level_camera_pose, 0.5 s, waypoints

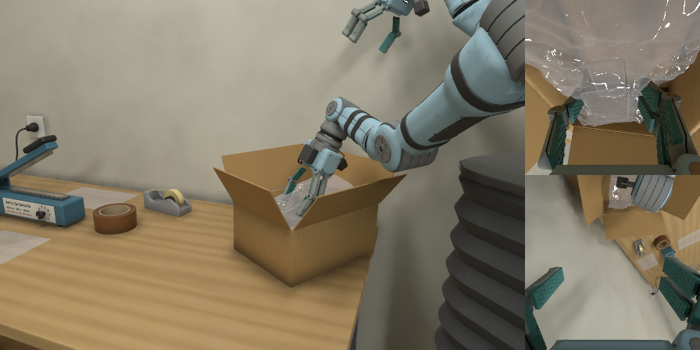R 245 -41 974, -44 85 29, -77 -19 -61, 120. L 82 318 870, -43 90 -7, 49 17 -86, 71. Camera 449, 0 28 96, 100 -1 0
R561490494456585529423481439120 L521579467457590493549517414071

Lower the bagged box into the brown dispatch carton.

L521594468457590494548518414067
